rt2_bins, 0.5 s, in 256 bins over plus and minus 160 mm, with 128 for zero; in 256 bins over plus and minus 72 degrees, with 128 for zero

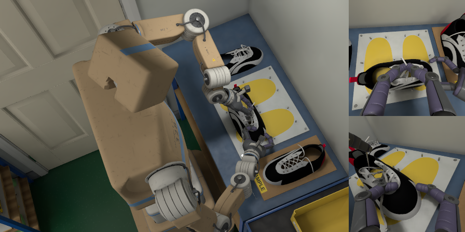R 433 -27 45, 61 66 -45, 62 -74 -25, 34, tips 0 -25 130, 0 25 131. L 420 52 127, 58 -13 -80, -10 -99 9, 0, tips 0 5 146, 0 -5 148. Base. Camera 51 -580 1660, 5 43 -90, 92 -37 -12

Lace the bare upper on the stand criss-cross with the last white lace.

0 128 128 128 128 128 128 185 128 128 127 128 128 128 127 128 135 128 131 128 255 128 128 128 128 128 128 128 128 128
